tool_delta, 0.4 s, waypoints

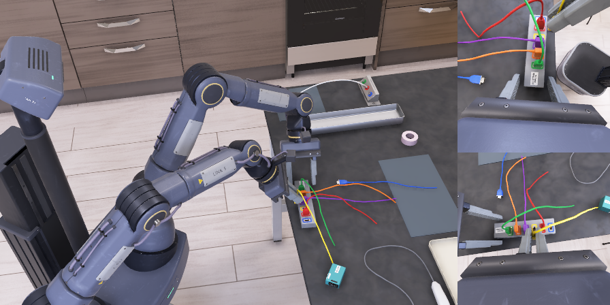R 103 1133 986, 60 80 2, 3 0 -100, 8. L 127 1179 1084, 2 84 -55, -100 0 -3, 56. Camera 1204, -5 69 72, 100 7 0

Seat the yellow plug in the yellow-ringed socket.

R506501506500500500493 L500500507500500499458
